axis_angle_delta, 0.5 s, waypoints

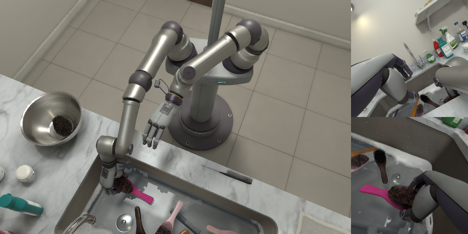R 751 -330 144, -9 31 -95, 90 -39 -21, 55, tips 17 15 137, 26 86 138, 5 86 138, -14 80 133. L 629 -186 454, 52 -23 -83, -79 23 -56, 50, tips 16 -18 137, 25 -84 138, 5 -85 138, -15 -85 134. Camera 982 -36 1371, -44 -7 -90, -15 99 -1

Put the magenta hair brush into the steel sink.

right position: 0.0 -0.1 -2.8; rotation: 0.27 0.61 -0.74 4.1; gripper: 4.0; thumb: 0.0 3.0 -0.6; index: -0.1 -1.7 -0.3; middle: 0.0 -1.3 -0.4; ring: 0.0 -0.4 -0.1
left position: -0.1 -0.1 0.0; rotation: -0.96 -0.25 -0.14 0.4; gripper: 4.9; index: 0.0 0.0 0.0; middle: 0.0 0.0 0.0; ring: 0.0 0.1 0.0
